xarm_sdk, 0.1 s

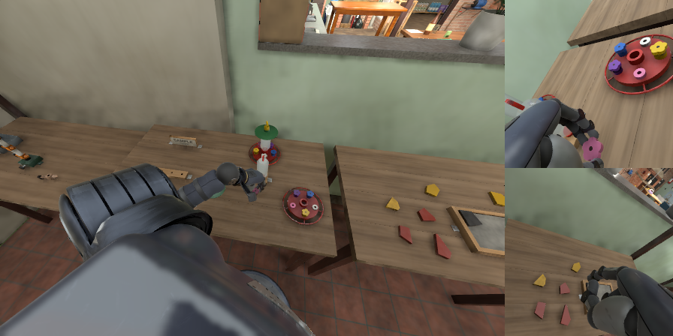R 543 -278 1241, 0 0 -100, 100 0 0, 0, tips 33 78 94, 29 110 122, 5 40 64, -10 38 58, -22 37 54. L 389 279 884, 0 0 -100, -98 18 0, 22, tips 15 -28 124, 24 -65 125, 6 -65 125, -10 -42 56, -22 -42 51. Base. Head 41 52. Camera 107 49 1505, 46 41 -79, 66 -75 0
right.set_servo_cartesian([543.3, -278.1, 1240.6, -180.0, 0.1, 90.0])
right.set_gripper_position(0)
right.move_thumb(32.9, 78.0, 94.0)
right.move_index(28.7, 109.8, 121.7)
right.move_middle(5.2, 39.9, 63.9)
right.move_ring(-10.0, 37.9, 58.4)
right.move_little(-22.2, 37.3, 54.4)
left.set_servo_cartesian([389.0, 279.3, 884.1, 179.7, 0.2, -100.5])
left.set_gripper_position(194)
left.move_thumb(14.7, -28.1, 123.9)
left.move_index(24.2, -65.0, 125.3)
left.move_middle(5.6, -64.9, 124.7)
left.move_ring(-9.8, -42.5, 55.9)
left.move_little(-22.1, -41.8, 51.1)
base.move(0.0, 0.0, 0.0)
head.move(41.2, 51.9)

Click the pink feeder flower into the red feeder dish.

right.set_servo_cartesian([543.3, -278.0, 1240.6, -180.0, 0.0, 90.0])
right.move_thumb(33.1, 78.1, 94.3)
right.move_index(28.7, 110.2, 121.3)
right.move_middle(5.2, 39.9, 63.8)
right.move_ring(-10.0, 37.9, 58.3)
right.move_little(-21.6, 37.3, 54.9)
left.set_servo_cartesian([412.3, 231.4, 883.5, 180.1, 0.0, -105.5])
left.set_gripper_position(63)
left.move_thumb(16.9, -49.1, 117.3)
left.move_index(21.8, -54.7, 121.8)
left.move_middle(6.2, -56.8, 121.5)
left.move_ring(-9.9, -42.2, 55.9)
left.move_little(-21.7, -41.5, 51.0)
head.move(41.1, 51.9)
